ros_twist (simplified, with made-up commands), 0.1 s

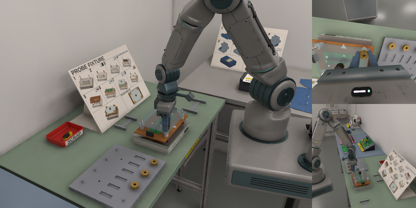R 409 7 110, 0 0 -100, 3 100 0, 25. Base. Camera 204 920 725, 23 -84 -48, -97 -26 0

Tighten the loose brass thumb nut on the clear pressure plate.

twist: {linear: {x: 0.000, y: 0.000, z: 0.000}, angular: {x: 0.00, y: 0.00, z: -0.12}}
gripper: {position: 0.040}
cmd_vel: {linear: {x: 0.000, y: 0.000}, angular: {z: 0.00}}
